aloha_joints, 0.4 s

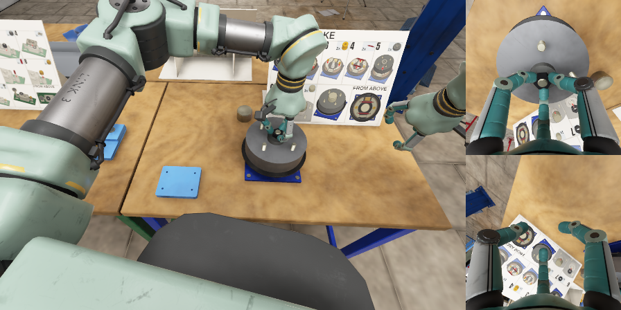R joints 86 58 -80 111 -145 104 93, 553 -327 165, 41 -9 -91, -26 94 -21, 56, tips 0 -36 146, 31 18 146, -31 18 147. L joints 99 9 -101 85 -110 97 132, 509 -18 133, 0 0 -100, 7 100 0, 21, tips 0 18 146, 17 -11 146, -16 -8 146. Torso joints 398. Base. Head 13 54. Camera 99 14 564, 57 13 -81, 22 -97 0
[1.722, 0.149, -1.769, 1.485, -1.922, 1.688, 2.297, 0.15, 0.000, 0.018, 0.146, 0.017, -0.011, 0.146, -0.016, -0.008, 0.146, 1.496, 1.004, -1.403, 1.942, -2.535, 1.807, 1.619, 0.39, 0.000, -0.036, 0.146, 0.031, 0.018, 0.146, -0.031, 0.018, 0.147, 0.398, 0.000, 0.000, 0.000, 0.224, 0.939]

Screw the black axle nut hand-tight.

[1.771, 0.136, -1.844, 1.482, -1.836, 1.606, 1.285, 0.14, 0.000, -0.012, 0.127, -0.018, 0.012, 0.117, 0.019, 0.010, 0.117, 1.496, 1.003, -1.403, 1.942, -2.536, 1.807, 1.619, 0.39, 0.000, -0.036, 0.146, 0.031, 0.018, 0.146, -0.031, 0.018, 0.146, 0.399, 0.000, 0.000, 0.000, 0.225, 0.939]
